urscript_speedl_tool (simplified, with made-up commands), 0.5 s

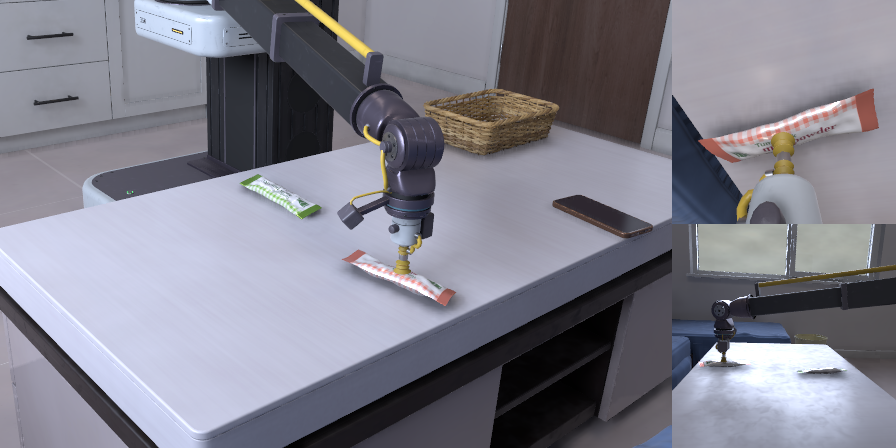R 117 511 1002, 0 100 -1, -68 1 73, 0. Camera 528, 2 40 92, 100 -5 0

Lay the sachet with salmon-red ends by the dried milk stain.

speedl(in_tool([0.010, 0.026, -0.077, 0.37, 0.12, 0.00]), a=5)
rq_move(255)
